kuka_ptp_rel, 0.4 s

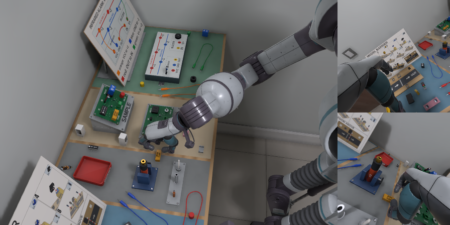R joints 45 23 -58 118 1 -92 59, 569 38 28, 3 0 -100, 100 2 3, 12, tips 24 35 133, 26 81 135, 9 54 93. L joints -2 47 45 134 61 -91 9, 434 517 258, 0 0 -100, -100 0 0, 119, tips 21 13 152, 30 -130 154, 6 -130 154. Torso joints 510. Base. Camera 365 715 1091, 15 -62 -77, -97 -23 0

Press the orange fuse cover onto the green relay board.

R: PTP_REL {A1 -0.23, A2 -0.67, A3 -0.44, A4 -1.02, A5 -0.72, A6 0.57, A7 0.21}
R: GRIP(12.0)
